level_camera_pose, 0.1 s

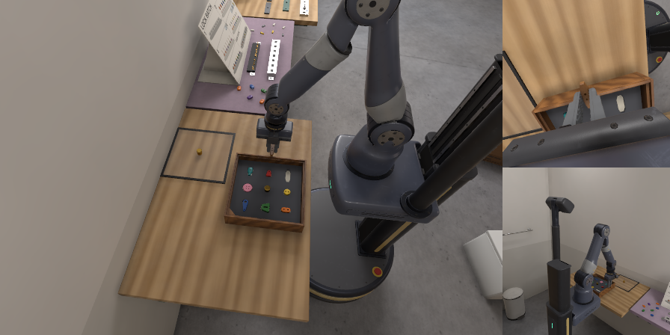R 79 786 615, 0 100 1, 99 0 -13, 14. Base. Camera 871, 1 83 56, 100 -1 0
R520697404500600501599500487014 B500500500

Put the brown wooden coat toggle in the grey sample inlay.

R529697391500600500599500487009
